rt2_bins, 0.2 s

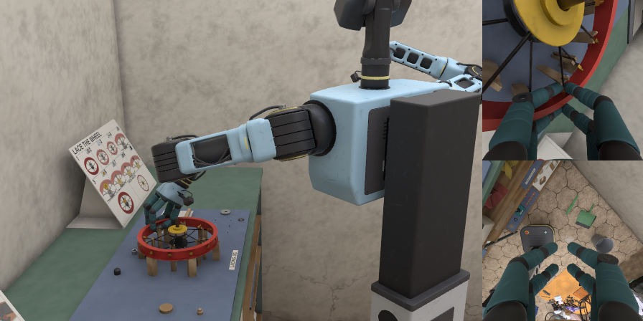R 333 -342 333, 0 0 -100, 1 -100 0, 13, tips 19 -14 131, 19 15 131, -19 15 131, -19 -14 131. L 534 334 85, 7 62 -78, -5 79 62, 0, tips 18 9 130, 19 -7 130, -19 -7 129, -19 5 129. Base. Camera -688 904 683, 77 -56 -30, -59 -81 -2

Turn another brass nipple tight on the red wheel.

0 128 128 128 128 128 128 226 128 128 128 128 128 128 128 128 128 128 128 128 127 130 129 84 112 144 255 128 125 127 128 131 126 128 131 127 128 125 127 128 128 128
